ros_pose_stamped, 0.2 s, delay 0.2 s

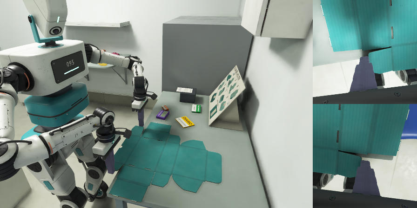R 397 -192 35, 0 -1 -100, -2 -100 1, 0. L 405 165 34, 0 2 -100, -2 -100 -2, 0. Base. Camera 728 -693 650, -23 85 -47, 97 26 0
right_pose: {position: {x: 0.3967, y: -0.1917, z: 0.0351}, orientation: {x: 1.000, y: -0.010, z: -0.001, w: 0.007}}
right_gripper: {position: 0.0000}
left_pose: {position: {x: 0.4051, y: 0.1649, z: 0.0344}, orientation: {x: -1.000, y: 0.009, z: 0.001, w: 0.008}}
left_gripper: {position: 0.0000}
base: {forward: 0.0000, left: 0.0000, turn_left: 0.000}

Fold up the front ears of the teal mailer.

right_pose: {position: {x: 0.3966, y: -0.1987, z: 0.0135}, orientation: {x: 1.000, y: -0.009, z: -0.002, w: -0.008}}
right_gripper: {position: 0.0003}
left_pose: {position: {x: 0.4048, y: 0.1716, z: 0.0137}, orientation: {x: -1.000, y: 0.011, z: 0.001, w: -0.009}}
base: {forward: 0.0003, left: 0.0000, turn_left: 0.000}
